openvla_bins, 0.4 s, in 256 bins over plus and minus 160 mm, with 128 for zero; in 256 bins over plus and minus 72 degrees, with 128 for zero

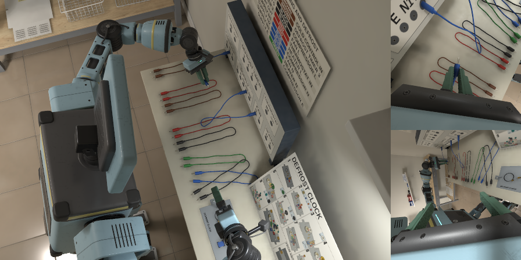R 83 225 1256, -22 -50 84, 39 74 54, 110. L 39 -212 1749, 31 72 62, -80 55 -24, 12. Base. Camera 1623, -2 -42 -91

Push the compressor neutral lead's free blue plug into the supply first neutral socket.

128 128 128 128 128 128 255 167 135 114 126 103 75 0 128 128 128
